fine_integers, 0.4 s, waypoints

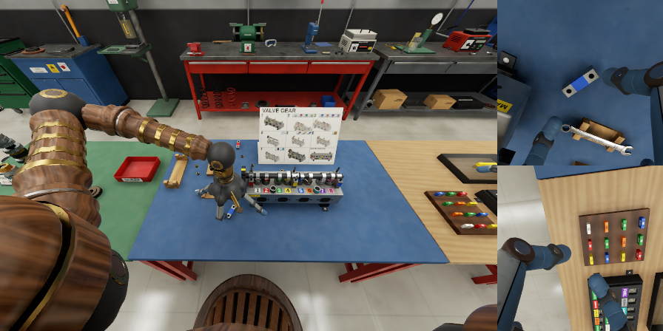R 501 -795 258, 0 0 -100, 74 -67 0, 39, tips 0 -29 179, 145 0 158, 0 29 178, -140 0 163. L 428 147 79, 0 0 -100, -99 14 0, 80, tips 0 50 179, 144 0 160, 0 -49 179, -143 0 160. Base. Head 10 48. Camera 113 11 696, 65 12 -75, 18 -98 0
50085,-79545,25848,-28698,-12780,12,3895,0,-2920,17888,14533,2,15782,10,2936,17839,-13989,3,16287,42779,14713,7883,20610,-23685,-48,7951,0,4984,17851,14359,-4,15978,-11,-4927,17864,-14335,16,15999,0,0,0,1762,8408

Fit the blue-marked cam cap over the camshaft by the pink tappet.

50059,-79526,25836,-28697,-12780,7,3874,0,-2910,17888,14512,2,15800,10,2892,17833,-14550,3,15722,42691,14594,2654,19986,-24233,50,7955,0,4894,17854,14687,-4,15655,-11,-4844,17868,-14599,17,15748,-12,1,-5,1756,8409
